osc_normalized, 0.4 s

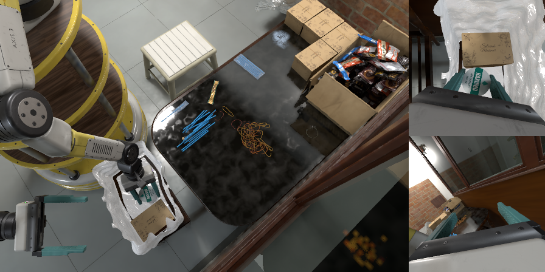R 598 -94 725, 61 78 -14, 72 -62 -32, 110. L 551 56 366, 39 -13 -91, -32 -95 0, 62. Camera 856 114 1452, -31 23 -92, 64 77 -2

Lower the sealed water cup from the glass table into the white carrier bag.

[0.000, 0.000, 0.000, 0.000, 0.000, 0.000, -1.00, -0.003, 0.000, -0.007, 0.000, 0.000, 0.000, -0.41]
